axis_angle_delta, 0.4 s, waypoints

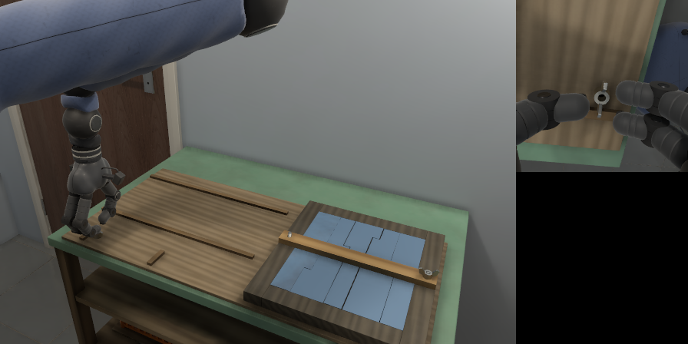R 471 27 40, -5 -2 -100, -91 -42 5, 21, tips 0 -22 158, 15 21 160, -15 21 160. Base. Camera 133 -842 648, 63 62 -47, 71 -71 1

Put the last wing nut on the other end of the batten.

position: -0.1 0.0 -2.9; rotation: -0.05 -0.13 0.99 3.0; gripper: 2.1; thumb: 0.0 -0.1 0.1; index: 0.0 0.0 0.0; middle: 0.0 0.0 0.0
base: 0.0 0.0 0.0
